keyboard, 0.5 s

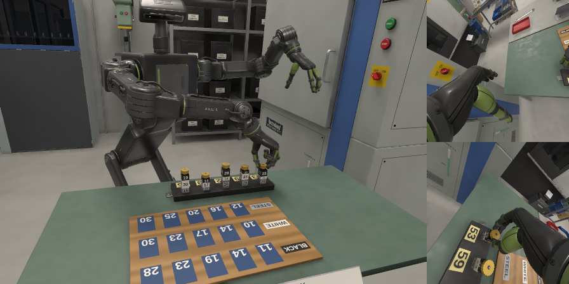R 190 386 843, 0 100 -1, 99 0 16, 19, tips 15 29 124, 23 63 125, 6 62 124, -10 41 59, -21 40 53. L 353 143 1061, 0 100 0, -71 0 70, 96, tips 15 12 123, 21 -106 124, 4 -106 125, -13 -107 122, -28 -104 102. Base. Camera 480, 1 34 94, 100 -3 0

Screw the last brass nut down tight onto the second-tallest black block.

R> d1 r1 s1 e47 x15 index 1 1 1 middle 0 1 1 ring 0 0 -1 little 0 1 -1
